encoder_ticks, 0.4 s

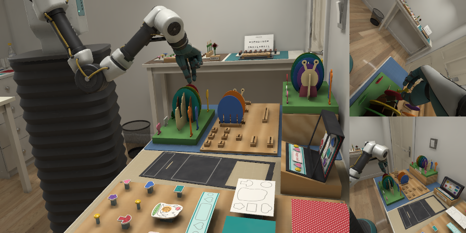R joints 18 10 113 43 -103 -57, 467 -183 144, 19 -6 -98, 29 96 0, 13, tips 15 32 125, 24 60 125, 6 61 125, -10 40 66, -22 39 59. Torso joints 456. Base. Camera 445 -1313 383, -4 95 -31, 100 1 -9
2253,2161,3337,2540,872,1395,13,15,32,125,24,60,125,6,61,125,-10,40,66,-22,39,59,456,0,0,2048

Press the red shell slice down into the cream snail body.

2252,2158,3332,2536,876,1389,14,15,32,125,24,60,125,6,61,125,-10,40,65,-22,39,58,456,0,0,2048
